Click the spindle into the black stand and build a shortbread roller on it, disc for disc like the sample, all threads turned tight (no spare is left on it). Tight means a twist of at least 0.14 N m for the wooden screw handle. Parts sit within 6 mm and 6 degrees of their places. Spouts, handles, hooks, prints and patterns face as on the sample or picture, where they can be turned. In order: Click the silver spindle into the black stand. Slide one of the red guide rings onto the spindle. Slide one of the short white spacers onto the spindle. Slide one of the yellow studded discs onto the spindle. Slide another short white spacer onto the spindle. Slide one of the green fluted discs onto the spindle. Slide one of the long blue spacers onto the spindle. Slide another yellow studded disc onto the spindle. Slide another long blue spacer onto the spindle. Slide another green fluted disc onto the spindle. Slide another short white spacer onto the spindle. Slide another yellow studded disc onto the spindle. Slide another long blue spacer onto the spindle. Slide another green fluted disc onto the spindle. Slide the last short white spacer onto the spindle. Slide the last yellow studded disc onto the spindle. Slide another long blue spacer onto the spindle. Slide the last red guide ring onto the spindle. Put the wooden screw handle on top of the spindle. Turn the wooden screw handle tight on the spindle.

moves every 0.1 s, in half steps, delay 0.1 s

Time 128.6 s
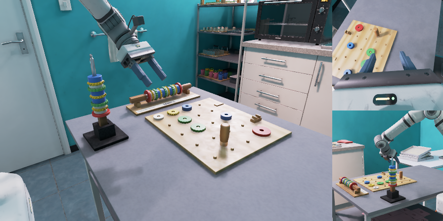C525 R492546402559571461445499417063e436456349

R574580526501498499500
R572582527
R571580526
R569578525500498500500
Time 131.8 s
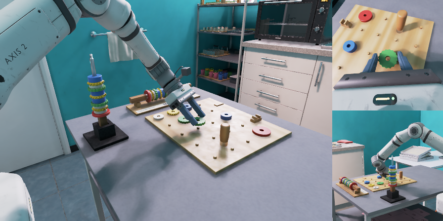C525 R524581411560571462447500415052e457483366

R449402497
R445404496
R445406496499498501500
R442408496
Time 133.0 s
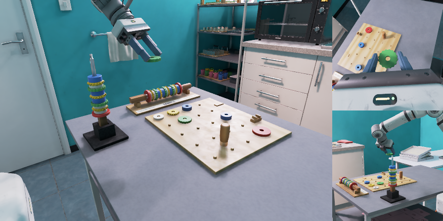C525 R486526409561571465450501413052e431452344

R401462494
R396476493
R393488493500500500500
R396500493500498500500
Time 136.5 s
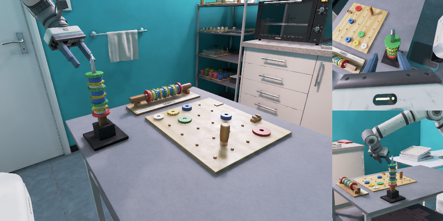C525 R434532418559574466449501414051e411456350

R558540555511512512500
R570554536511512512500
R581566524512514514500
R586576518512514514500
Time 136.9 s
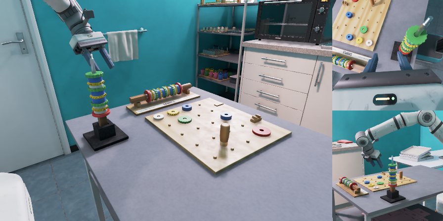C525 R447542429548581466441501419051e418464360

R584576514513516512500
R583576513513516512500
R583578513512514514500
R583578510514514515500
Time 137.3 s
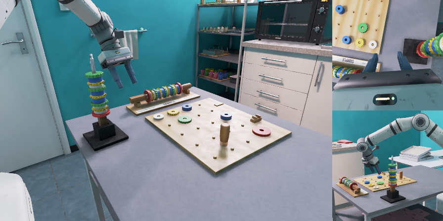C525 R464558432536588468432502427051e429470365

R581578508512514514500
R580576507511514512500
R577574507509512511500
R560556505507506507500
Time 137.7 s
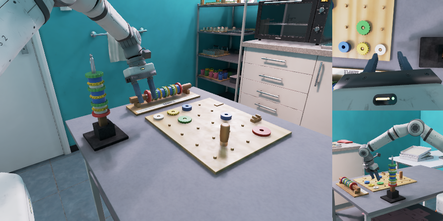C525 R481574435524593472425500434051e442479369

R538534502504502501500
R516514501
R506504500
hold
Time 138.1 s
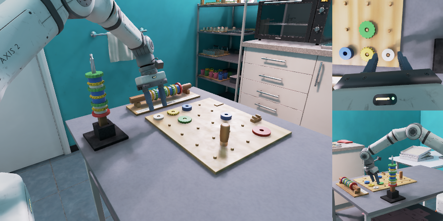C525 R488581435522594474423500436051e448485371

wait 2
R500500500
R500508500
R500520500
R500534497
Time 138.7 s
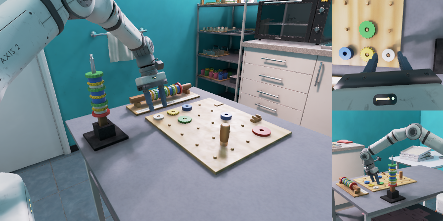C525 R488582435522594474423500436051e448485371

R499540499
R499536499
R500524500
R500514500500500500460
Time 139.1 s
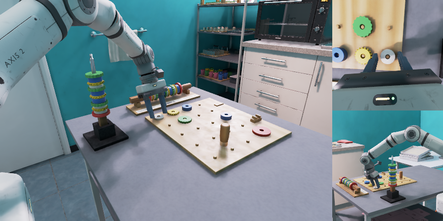C525 R488589435522594474423500436051e449489373

R501504499501500501460
R501500499501500501460
R501498499500500500460
R500500500500500500490
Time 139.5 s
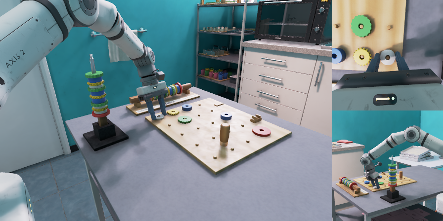C525 R488590435522594474423500436041e449489373

R499500499500500500490
R500498500500500500490
R500498500
hold
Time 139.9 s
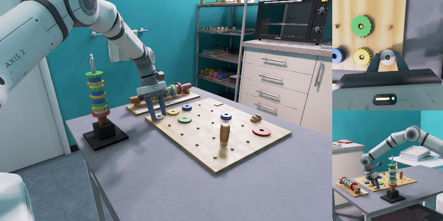C525 R488590435522594474423500436040e449489373

hold
hold
R500474500
R499446499
R497414497500498500500
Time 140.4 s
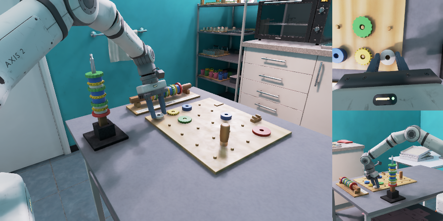C525 R488585435522594474423500436040e449487372

R493398496500496500500
R490388493500492500500
R485386489500490500500
R478388486500490500500
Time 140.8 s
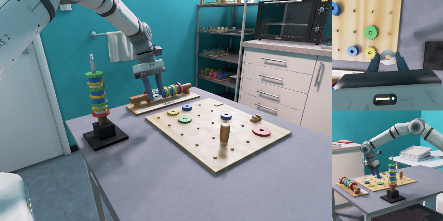C525 R487566434523594475426500433040e446478367

R474390482499492499500
R466394478499492499500
R459398474499490501500
R453402468499490501500
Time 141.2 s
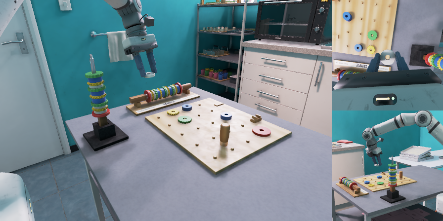C525 R480541429525594477431500427040e439463356

R447406463500490500500
R437416459500490500500
R428426454500490500500
R421444448499490501500
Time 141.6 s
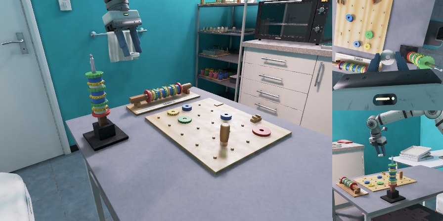C525 R469525422527594479436501423040e434454347

R415460445499492501500
R412480442499492501500
R415496445500494500500
R434504457500496500500
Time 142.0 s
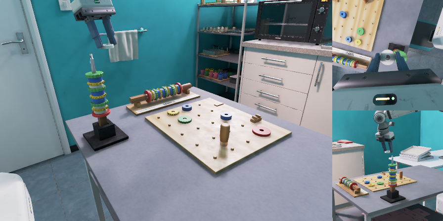C525 R452518410528594480442500419040e425445333

R456506471
R479504487
hold
hold
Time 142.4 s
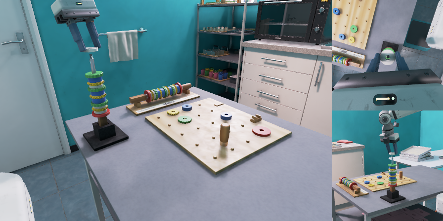C525 R444519404528594481442500418040e422442326

hold
R499506501
R497514503
R497522503
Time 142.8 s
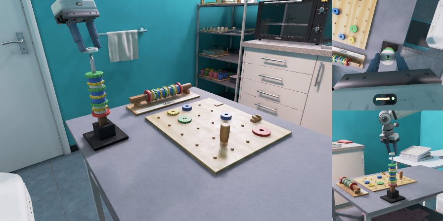C525 R444520405528594481442500418040e422442326

R499526501
R500530500
R500534500
R500542500
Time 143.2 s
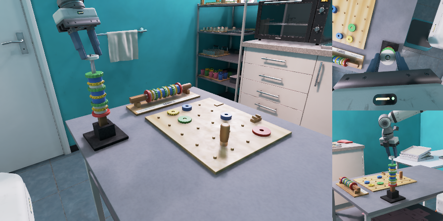C525 R444526405528594481442500418040e422442327

R500548500
R500540500
R500526500500500500510
R500512500500500500508
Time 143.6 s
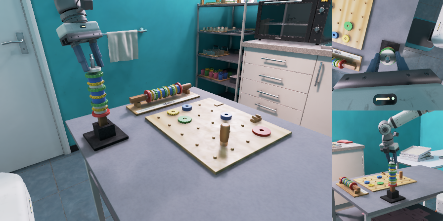C525 R444534405528594480442500418040e422444330

hold
hold
hold
hold
R482490514500500500513
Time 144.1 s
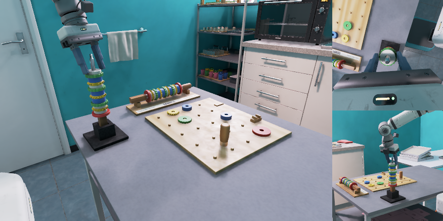C525 R444535405528594480442500418048e422444331

R465482527
R451480545500496500500
R455484556500492500500
R482506570500482497500
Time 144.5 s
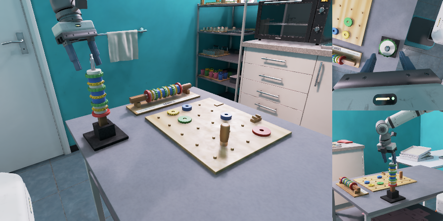C525 R438532410528594481443500418061e420445334

R517530580500472494500
R547550577500466494500
R562556569500464494500
R575558554501462493500
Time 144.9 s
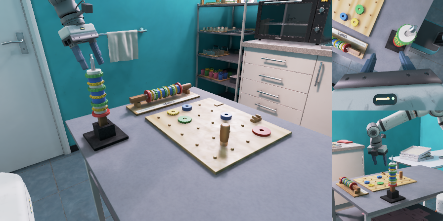C525 R439537425534593485458501409061e419452346

R584560544501460493500
R589560532501460493500
R592560526501460493500
R593560522501460493500
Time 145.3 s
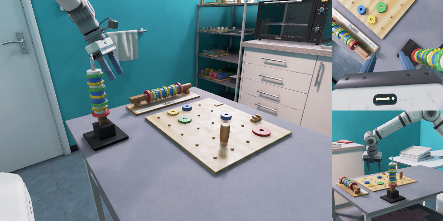C525 R455549435540591495484502401061e424458353

R593560522500460492500
R595558521500460492500
R594558518501460493500
R596556516501460493500
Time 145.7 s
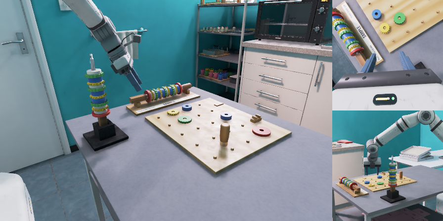C525 R473562441544589507513501401061e433463357

R593558516501462493500
R591558515501466493500
R587554514500470494500
R570540509501480496500
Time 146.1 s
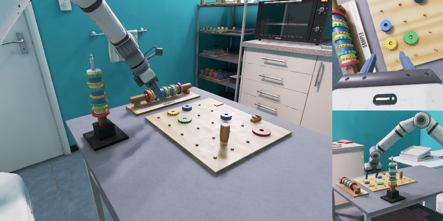C525 R492574445545587519538501408061e443469361

R546528506
R523512502501498499500
hold
hold
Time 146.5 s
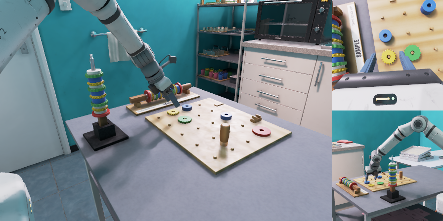C525 R503581446544587523547500411061e449474363

hold
hold
R501514501
R501528501
R501540501
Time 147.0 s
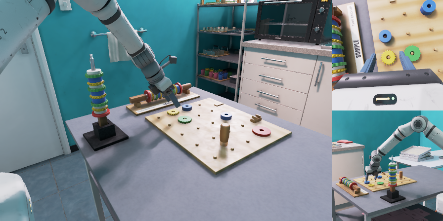C525 R503581446544586523547500412061e449475363

R501538501
R500530500
R500520500500500500460
R500508500500500500460
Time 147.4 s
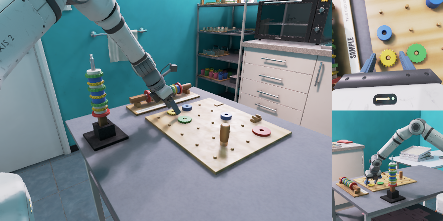C525 R503589447544587523547500411061e451479366

R503502500500500500460
hold
R500500500500500500460
R500500500500500500490
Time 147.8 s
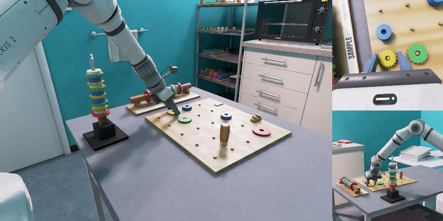C525 R504590447544587523547500412050e451480366

R500500500500500500490
R500500500500500500490
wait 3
R499474499
R497446497
R488416492500508500500
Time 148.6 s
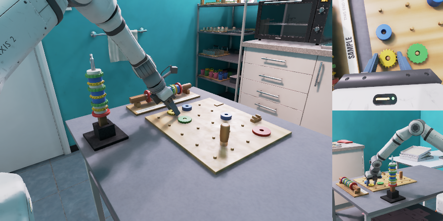C525 R504587447544586523547500412049e450477365

R479402484500518500500
R471394479500528500500
R467394473499534501500
R464396471499538501500
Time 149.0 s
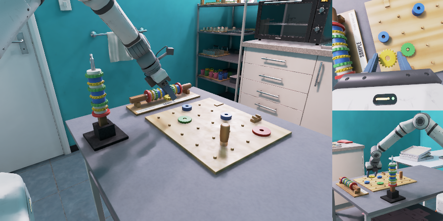C525 R499567443547586517534500406049e444466358

R462398471500540500500
R459398468500540500500
R456398468499538501500
R453402466499538501500
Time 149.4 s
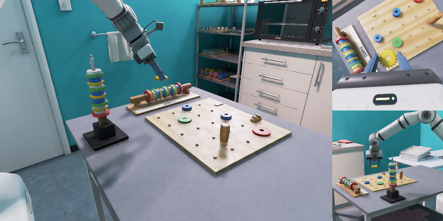C525 R492549438550587505510501400049e439460353

R447408463500538500500
R440416456499540499500
R430424453499540501500
R421438448499540501500
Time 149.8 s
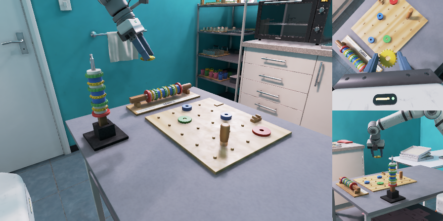C525 R482529430549587492483500402049e433454347

R413450441500538500500
R408466438500538500500
R405480438499538501500
R405496438499534501500
